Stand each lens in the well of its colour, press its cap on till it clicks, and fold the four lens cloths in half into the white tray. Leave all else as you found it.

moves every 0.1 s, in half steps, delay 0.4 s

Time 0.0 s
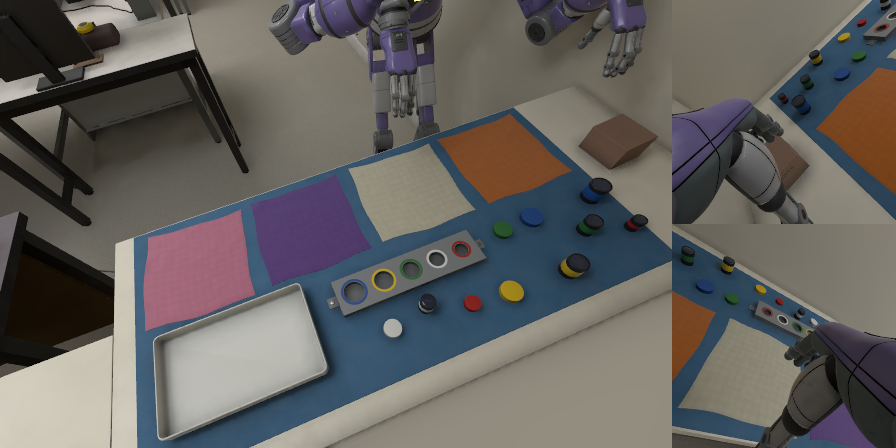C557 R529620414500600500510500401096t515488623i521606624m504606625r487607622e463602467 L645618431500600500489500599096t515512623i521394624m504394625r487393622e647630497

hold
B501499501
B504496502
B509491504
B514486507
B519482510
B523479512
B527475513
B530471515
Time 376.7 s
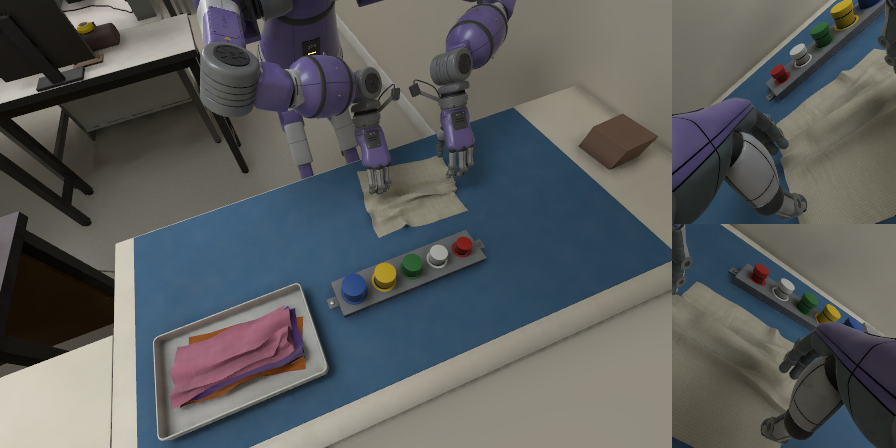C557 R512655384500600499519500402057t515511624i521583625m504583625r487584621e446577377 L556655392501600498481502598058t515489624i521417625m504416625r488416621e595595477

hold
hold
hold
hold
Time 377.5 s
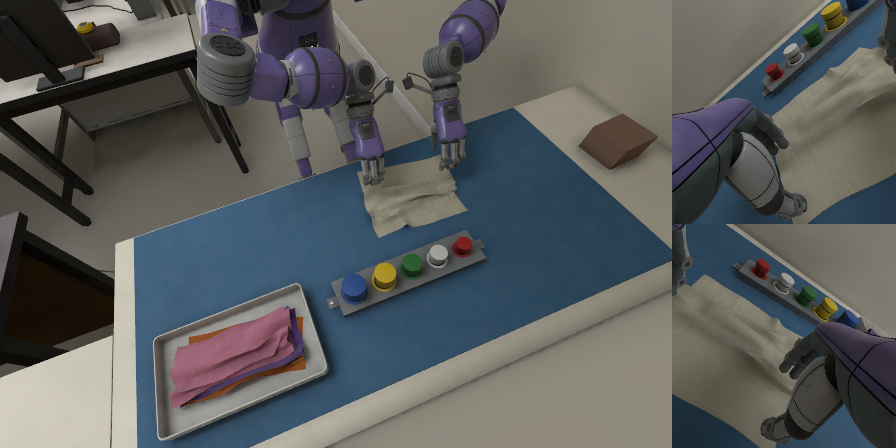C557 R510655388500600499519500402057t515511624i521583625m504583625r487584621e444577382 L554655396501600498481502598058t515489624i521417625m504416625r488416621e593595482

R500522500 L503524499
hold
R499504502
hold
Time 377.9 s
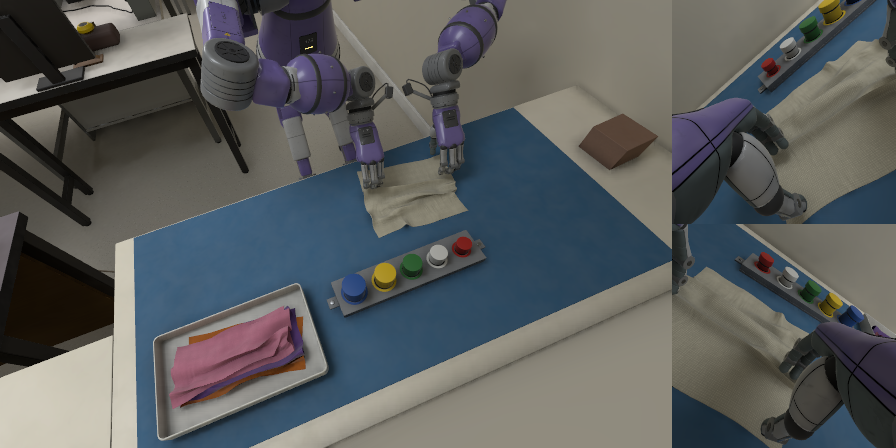C557 R510660388499600500519500402057t515511624i521583625m504583625r487584621e444580382 L554660396501600499481502598058t515489624i521417625m504416625r488416621e593597481

hold
R500502500 L500502500
R500506500 L500506500
R500508500 L500508500
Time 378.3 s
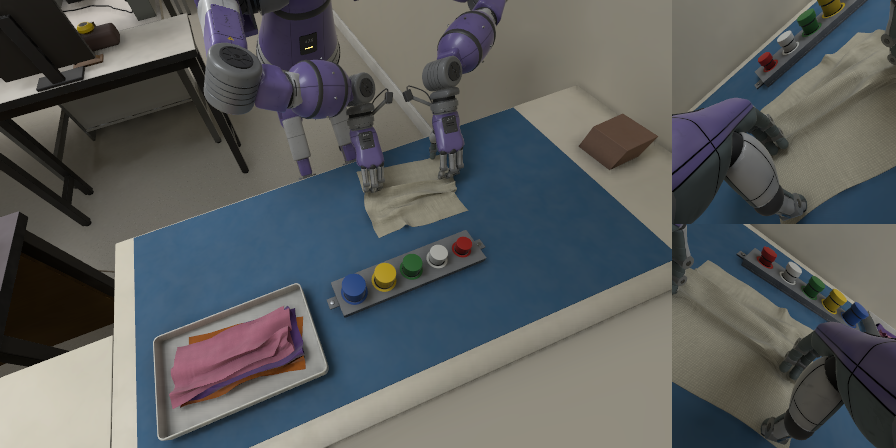C557 R510663388499600499519499402058t515511624i521584625m504583625r487584621e445582383 L554663396500600499481502598058t515489624i521417625m504416625r488416621e592598481

R500508500m499501500 L500508500
R500506500 L498506499
R500506500 L500508500
hold
R500506500m500501501
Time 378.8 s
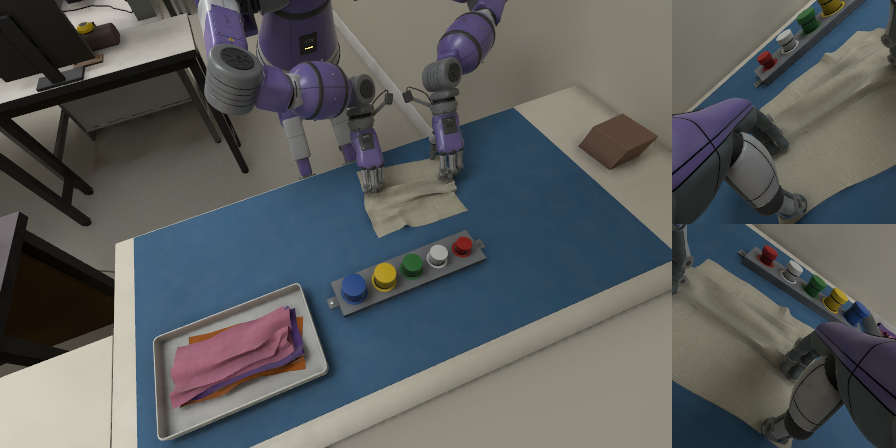C557 R510664388500600499519500402058t515511624i521583625m504583625r487584621e445583383 L554664396500600499481502598058t515489624i521417625m504416625r488416621e592599481

L500506500
hold
hold
Rt500505500i500495500m500495500r500495500 Lt501495500i500505500m500505500r500505500
R499506502502498501500 L500506500502498501500
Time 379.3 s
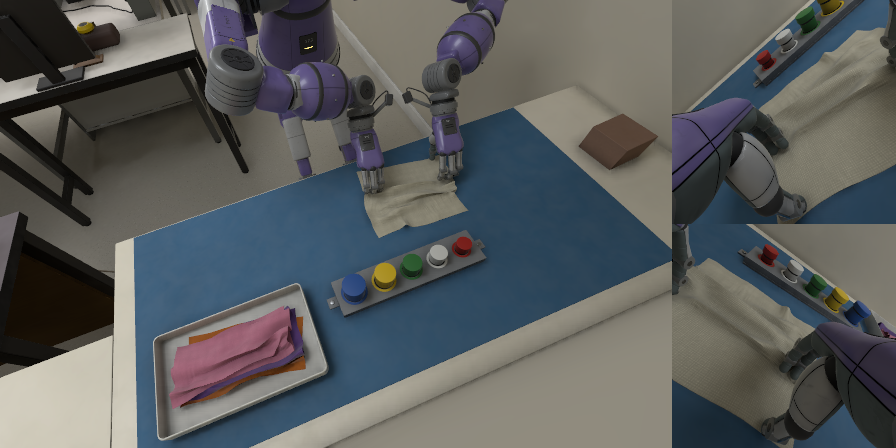C557 R510664388500600499519500402058t515511624i521583625m504583625r487584621e445583383 L554664395500600499481501598058t514490624i521417625m504416625r488416621e592599481

Ri500495500r500495500 Li500505500m500505500r500505500
Rt500505500i500495500m501500500r500495500 L500506500502500501500t501495500i500505500m500505500r500505500
Rt500505500i500495500r500495500 Lt500495500i500505500m500505500r500505500
Ri500495500r500495500 Li500505500r500505500
Rt500505500i500495500r500495500 L501508503t500496500i500505500m501500500r500505500
Rt500505500i500494500r500495500 Lt500495500i500505500r500505500
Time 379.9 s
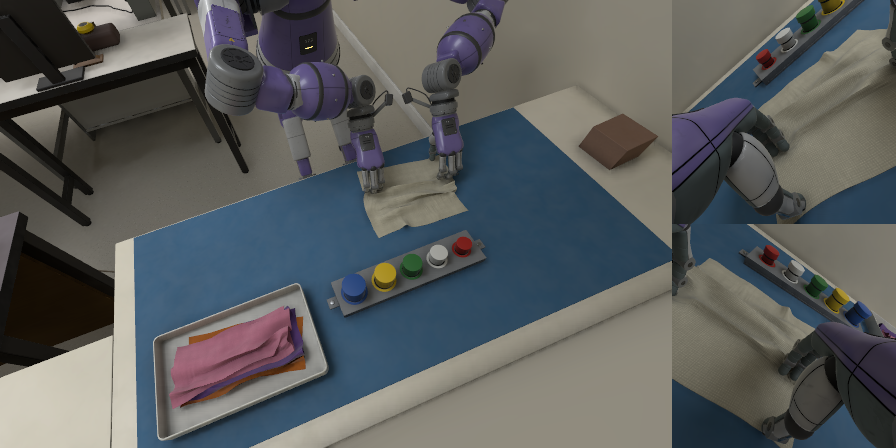C557 R510664388499600500520500402054t515512624i521579625m503582625r487579621e445583383 L554664395500600499480501598052t515488624i521421625m504419625r488421621e592599480

R500506500502500501500t500505500r500495500 Li500505500r500505500
Rt500505500i500498499r500495500 Lt500495500i500506500r500505500
Rt500505500r500495500 Lt500494500r500505500
Rt500505500r500495500 L502506501i500502499r500505500
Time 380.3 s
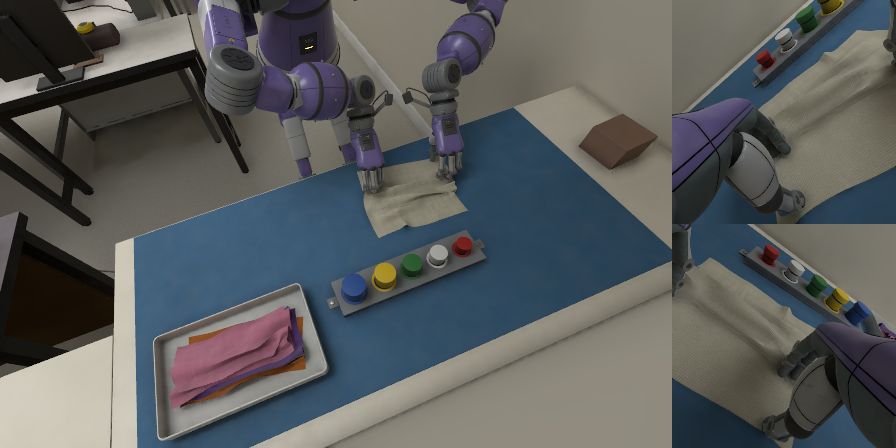C557 R510664388499600500520500402051t515513624i521576626m504583625r487573621e445583383 L554664395500600499481501598047t515485624i521427625m504420625r488427621e592599480

Rt500506500i499500500r500495500 Lt500494500r500505500
Rr500495500 Lt500494500r500505500
Rt500506499i500501500m500500501r500495500 L502508501t500494500r500505500
Rt500507499r500495500 Lt500493500r500505500
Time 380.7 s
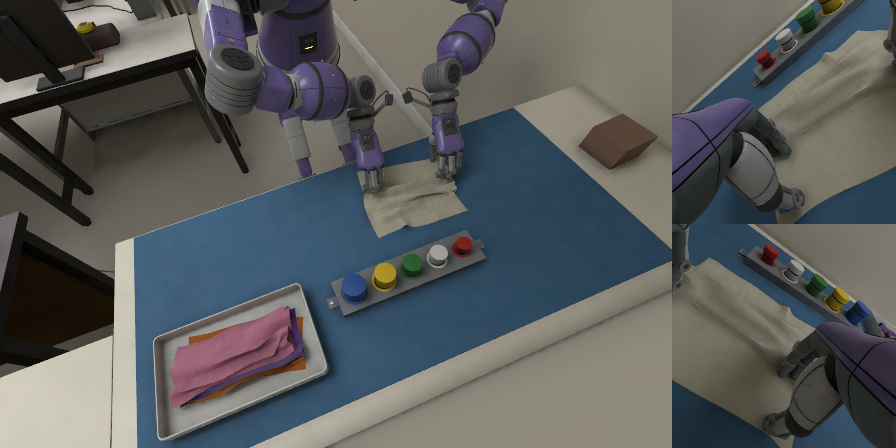C557 R510664388499600500519500402048t515515625i521574625m504582625r487567621e445583383 L554664395500600499481501598044t515483625i521428626m504419625r488433621e592599480

Rr500495500 Lt500495499i500501500r500490500
Rt500505500r500495500 L503506499t501490498i500503500m500503500
Ri500501500r500495500 Lt501486497i500506499m500505499r500491500
R498508499t500504500r500495500
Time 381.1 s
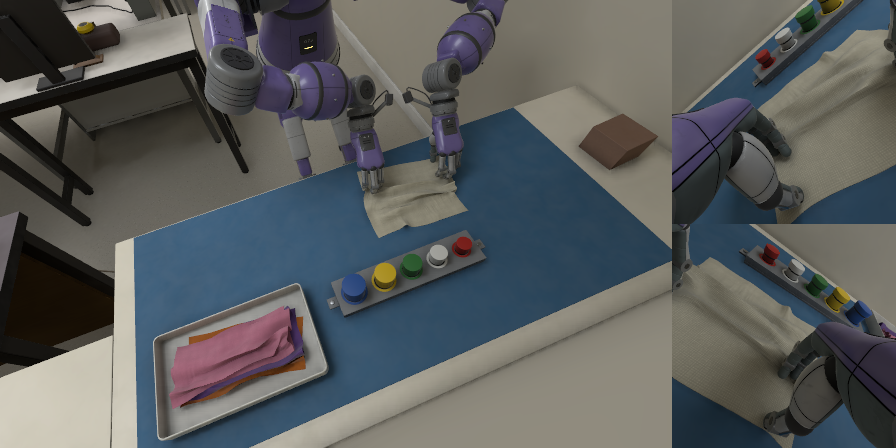C557 R510664389499600500519500402047t515517625i521574625m504583625r487560622e445583383 L554664396500600500481500598042t515481625i521430625m505418625r488439622e592599480

Rt500505500r500495500 Lt500493498i500504499
R498506499m500501500r500495500 L501506503t500496499i500503500m499505500r500501500
Rt500506500r500496500
Rt500507499 L502508501r500501500
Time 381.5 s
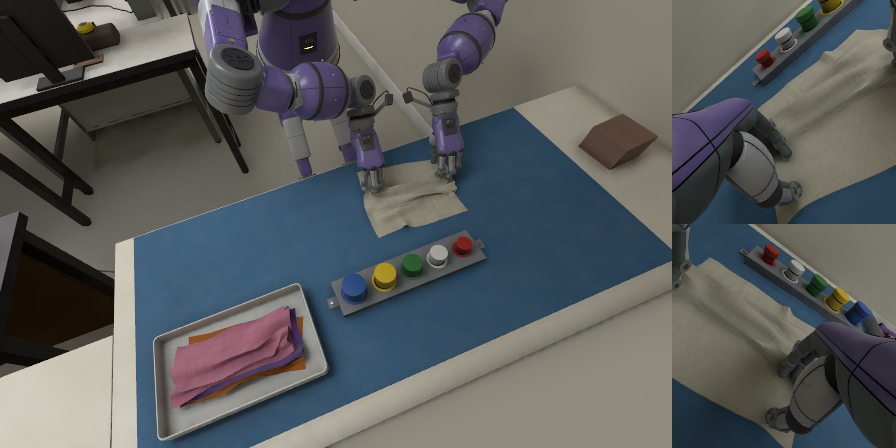C557 R510664389499600500519500402042t515522624i521575625m504583625r487555622e445583383 L554664395500600500481500598035t515476624i521432625m505419625r488431622e592599480

Rt500505499i500499500m500499500r499514501 L502508501t500497500i500501500m500505500r500502500
Rt501509498i500496500m500497500r500526500
Rt501513497i500494500m500496500 Li500501500
Lt500497500i500502500m500505500r500501500
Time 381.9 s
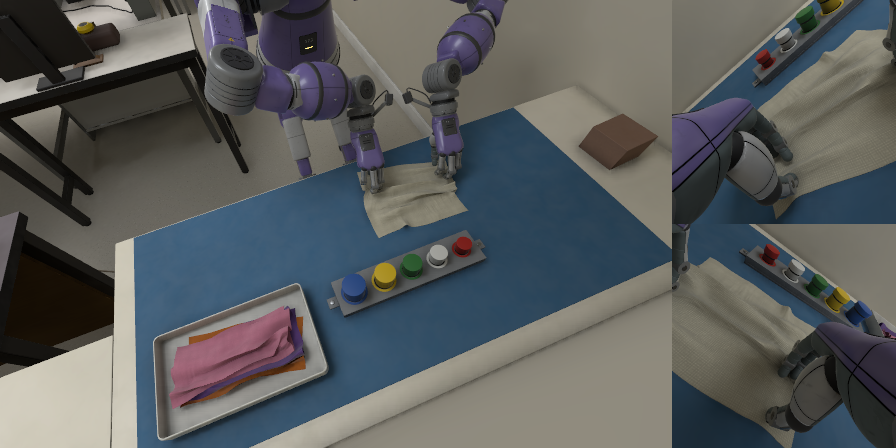C557 R510664389499600500520500402042t515523625i521575625m504583625r487549622e445583383 L554664395500600499481501598023t516467622i521437624m504420625r488431622e592599480

Rt501508498i500496499m500496500r501503500 Lm500506500r500501500
Rt500504499i500497499m500496500 Lt500496499r500502500
R499506502r500499500 Li500502499m500506499
Ri500499500 L501508503t500496499r500502500
